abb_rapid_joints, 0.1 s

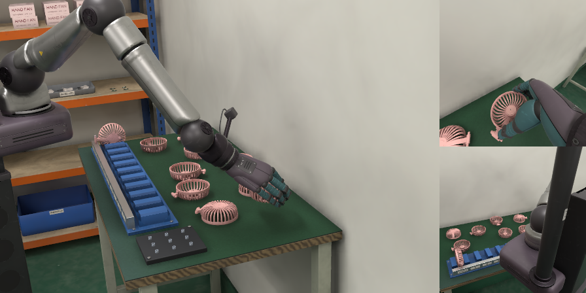R joints 71 64 4 77 92 24 -69, 422 -549 865, 55 24 -80, 33 -94 -6, 89, tips 14 -5 125, 21 100 126, 4 98 125, -12 97 122, -28 97 106. Torso joints 734. Base. Camera -436 -1461 1408, 58 74 -32, 77 -63 -5
MoveAbsJ [70.8,64.1,4.3,77.5,91.7,24.3,-68.6], vmax, fine, tool0;
g_MoveTo 88.8;
Set_thumb [14.4,-4.9,125.0];
Set_index [20.9,100.0,126.0];
Set_middle [3.8,97.7,125.3];
Set_ring [-12.4,96.5,121.7];
Set_little [-27.8,97.0,106.0];
Set_torso [734.1];
Set_base [0.0,0.0,0.0];

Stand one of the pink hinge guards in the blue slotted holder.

MoveAbsJ [61.4,53.9,-8.0,85.3,67.4,27.7,-57.1], vmax, fine, tool0;
g_MoveTo 74.0;
Set_thumb [15.5,6.9,126.6];
Set_index [21.1,96.4,126.9];
Set_middle [4.0,94.5,125.4];
Set_ring [-12.4,96.2,121.7];
Set_little [-27.7,97.1,106.0];
Set_base [-0.3,-0.1,0.0];
